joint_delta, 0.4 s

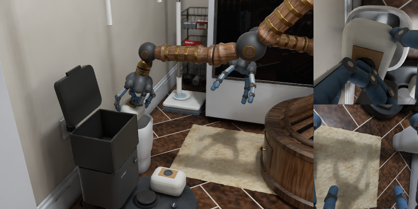R joints -19 -17 -2 120 23 -75 54, 455 25 380, 27 52 -81, 84 -54 -7, 195, tips 0 -110 179, 109 0 179, 0 109 179, -109 0 179. L joints -10 35 12 55 -5 -69 51, 873 191 334, 34 -2 -94, -59 -78 -19, 120, tips 0 71 179, -26 0 110, 0 -69 180, 15 0 140. Torso joints 21. Camera 239 1444 1013, 34 -83 -44, -93 -36 -4

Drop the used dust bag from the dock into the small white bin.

L502505500462499534502486t500494500i500500503m500509499r505500492
